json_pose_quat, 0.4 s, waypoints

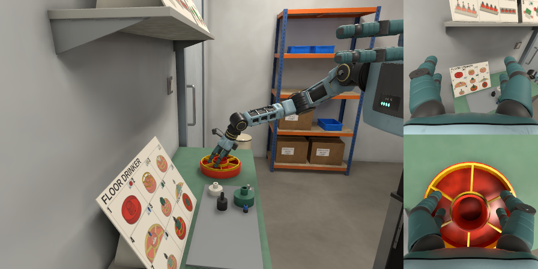R 472 -561 59, 34 -29 -89, -65 -76 0, 101, tips 19 -58 131, 19 59 131, -19 59 131, -19 -59 131. L 477 150 567, 76 -65 -7, -65 -76 1, 112, tips 19 66 131, 19 -66 131, -19 -66 131, -19 66 131. Base. Camera 814 531 560, -22 -92 -31, -97 24 -1
{"right": {"position": [0.472, -0.561, 0.059], "rotation": [0.079, 0.913, -0.336, 0.216], "gripper": 0.101, "thumb": [0.019, -0.058, 0.131], "index": [0.019, 0.059, 0.131], "middle": [-0.019, 0.059, 0.131], "ring": [-0.019, -0.059, 0.131]}, "left": {"position": [0.477, 0.150, 0.567], "rotation": [0.239, 0.688, -0.249, 0.638], "gripper": 0.112, "thumb": [0.019, 0.066, 0.131], "index": [0.019, -0.066, 0.131], "middle": [-0.019, -0.066, 0.131], "ring": [-0.019, 0.066, 0.131]}, "base": [0.000, 0.000, 0.000]}

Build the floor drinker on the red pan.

{"right": {"position": [0.473, -0.557, 0.085], "rotation": [0.078, 0.915, -0.332, 0.216], "gripper": 0.077, "thumb": [0.019, -0.047, 0.131], "index": [0.019, 0.046, 0.131], "middle": [-0.019, 0.046, 0.131], "ring": [-0.019, -0.048, 0.131]}}
